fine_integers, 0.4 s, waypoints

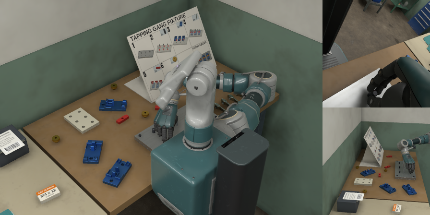R 365 -201 39, -5 5 -100, -49 87 7, 6, tips 15 36 125, 24 55 126, 6 59 125, -10 41 61, -22 40 55. Base. Camera -507 644 1159, 57 -53 -62, -68 -73 0
36476,-20147,3948,7938,-30046,-1015,556,1451,3644,12469,2444,5504,12562,630,5896,12537,-958,4120,6051,-2175,4021,5481,0,0,0

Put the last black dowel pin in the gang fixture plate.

36485,-20207,4280,7936,-30039,-1035,1730,1437,2942,12467,2402,6398,12561,604,6579,12539,-957,4115,6115,-2176,4018,5552,1,10,1
